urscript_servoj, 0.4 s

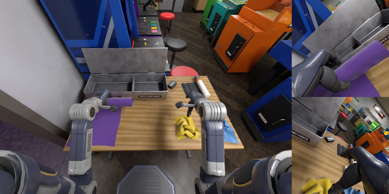R joints 53 6 -51 125 -2 -82 9, 452 -235 143, 17 -3 -98, 97 -16 18, 96, tips 15 -12 123, 21 101 126, 4 107 125, -13 107 121, -28 102 103. L joints 69 5 -66 120 7 -67 -2, 486 212 136, 30 -1 -95, -95 3 -30, 42, tips 18 -10 125, 21 -68 126, 4 -67 126, -12 -66 122, -27 -61 109. Torso joints 605. Base. Head 0 52. Camera 107 0 660, 61 0 -79, 0 -100 0
servoj([0.9174, 0.1017, -0.8868, 2.1755, -0.0425, -1.4229, 0.1514]) # right
rq_move(0) # right
set_thumb([0.015, -0.012, 0.123]) # right
set_index([0.021, 0.101, 0.126]) # right
set_middle([0.004, 0.107, 0.125]) # right
set_ring([-0.013, 0.107, 0.121]) # right
set_little([-0.028, 0.102, 0.103]) # right
servoj([1.1970, 0.0812, -1.1447, 2.0882, 0.1178, -1.1653, -0.0364]) # left
rq_move(144) # left
set_thumb([0.018, -0.010, 0.125]) # left
set_index([0.021, -0.068, 0.126]) # left
set_middle([0.004, -0.067, 0.126]) # left
set_ring([-0.012, -0.066, 0.122]) # left
set_little([-0.027, -0.061, 0.109]) # left
set_torso([0.605])
set_base([0.000, 0.000, 0.0000])
set_head([0.0012, 0.9079])

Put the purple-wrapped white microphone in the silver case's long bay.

servoj([0.9175, 0.1013, -0.8869, 2.1770, -0.0430, -1.4238, 0.1513]) # right
set_index([0.021, 0.106, 0.124]) # right
servoj([1.0530, 0.4146, -1.0564, 1.9544, 0.3027, -1.1765, 0.1265]) # left
rq_move(184) # left
set_thumb([0.017, -0.045, 0.118]) # left
set_index([0.020, -0.052, 0.121]) # left
set_middle([0.004, -0.056, 0.122]) # left
set_ring([-0.013, -0.061, 0.121]) # left
set_little([-0.027, -0.060, 0.109]) # left
